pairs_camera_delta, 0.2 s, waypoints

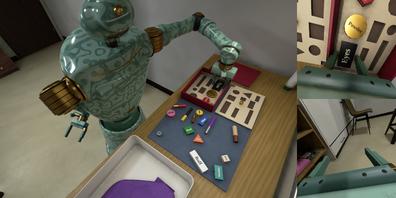R -512 262 996, -31 88 -37, -93 -19 33, 110. L 399 -83 834, 9 66 75, -77 -43 47, 52. Base. Camera 1367, -9 -66 -74

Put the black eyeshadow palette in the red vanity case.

R: position x=+0 y=+0 z=+0 rotation rx=+0.1 ry=+0.0 rz=+0.0 | L: position x=+0 y=+0 z=+0 rotation rx=+0.1 ry=+0.3 rz=+0.0 grip=+2 | base forward=+0 left=+0 turn_left=+0.0
